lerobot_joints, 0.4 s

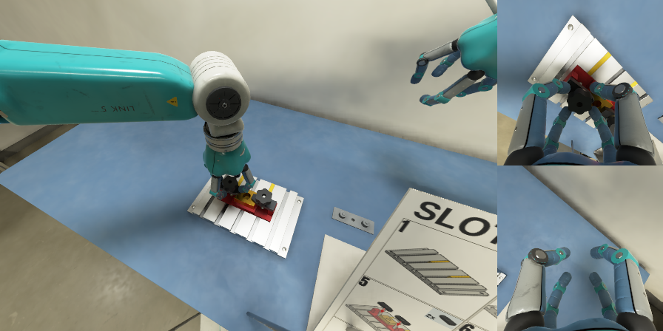R joints 57 82 -82 127 -139 60 21, 432 -376 244, 49 -11 -86, -53 -83 -20, 43, tips 0 -28 123, 28 0 123, 0 28 123, -28 0 123. L joints 54 12 -78 79 -124 80 44, 366 10 78, -2 1 -100, 83 -56 -2, 42, tips 0 27 123, 27 0 123, 0 -28 123, -27 0 123. Torso joints 645. Base. Head -6 52. Camera 151 -8 412, 61 -6 -79, -10 -99 0
{"right_j1.pos": 57.4, "right_j2.pos": 82.3, "right_j3.pos": -82.0, "right_j4.pos": 126.6, "right_j5.pos": -139.0, "right_j6.pos": 60.5, "right_j7.pos": 20.9, "right_grip.pos": 34, "right_thumb_x.pos": 0.0, "right_thumb_y.pos": -27.7, "right_thumb_z.pos": 123.4, "right_index_x.pos": 28.2, "right_index_y.pos": 0.0, "right_index_z.pos": 122.8, "right_middle_x.pos": 0.0, "right_middle_y.pos": 28.5, "right_middle_z.pos": 123.2, "right_ring_x.pos": -27.6, "right_ring_y.pos": 0.0, "right_ring_z.pos": 122.7, "left_j1.pos": 53.7, "left_j2.pos": 11.7, "left_j3.pos": -78.2, "left_j4.pos": 78.9, "left_j5.pos": -124.4, "left_j6.pos": 79.6, "left_j7.pos": 44.2, "left_grip.pos": 33, "left_thumb_x.pos": 0.0, "left_thumb_y.pos": 27.3, "left_thumb_z.pos": 123.0, "left_index_x.pos": 27.3, "left_index_y.pos": 0.0, "left_index_z.pos": 122.8, "left_middle_x.pos": 0.0, "left_middle_y.pos": -27.7, "left_middle_z.pos": 123.0, "left_ring_x.pos": -27.4, "left_ring_y.pos": 0.0, "left_ring_z.pos": 123.0, "t1.pos": 644.6, "forward.pos": 0.0, "left.pos": 0.0, "turn_left.pos": 0.0, "pan.pos": -5.9, "tilt.pos": 52.0}

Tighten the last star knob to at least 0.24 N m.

{"right_j1.pos": 57.5, "right_j2.pos": 82.4, "right_j3.pos": -81.9, "right_j4.pos": 126.7, "right_j5.pos": -138.8, "right_j6.pos": 60.6, "right_j7.pos": 20.9, "right_grip.pos": 34, "right_thumb_x.pos": 0.0, "right_thumb_y.pos": -27.7, "right_thumb_z.pos": 123.5, "right_index_x.pos": 28.3, "right_index_y.pos": 0.0, "right_index_z.pos": 122.8, "right_middle_x.pos": 0.0, "right_middle_y.pos": 28.3, "right_middle_z.pos": 122.8, "right_ring_x.pos": -27.5, "right_ring_y.pos": 0.0, "right_ring_z.pos": 122.7, "left_j1.pos": 46.8, "left_j2.pos": 9.6, "left_j3.pos": -69.1, "left_j4.pos": 79.1, "left_j5.pos": -132.8, "left_j6.pos": 86.4, "left_j7.pos": 88.5, "left_grip.pos": 33, "left_thumb_x.pos": 0.0, "left_thumb_y.pos": 26.9, "left_thumb_z.pos": 123.1, "left_index_x.pos": 27.2, "left_index_y.pos": 0.0, "left_index_z.pos": 122.8, "left_middle_x.pos": 0.0, "left_middle_y.pos": -27.6, "left_middle_z.pos": 123.0, "left_ring_x.pos": -27.0, "left_ring_y.pos": 0.0, "left_ring_z.pos": 123.1, "t1.pos": 643.5, "forward.pos": 0.0, "left.pos": 0.0, "turn_left.pos": 0.0, "pan.pos": -5.9, "tilt.pos": 52.0}
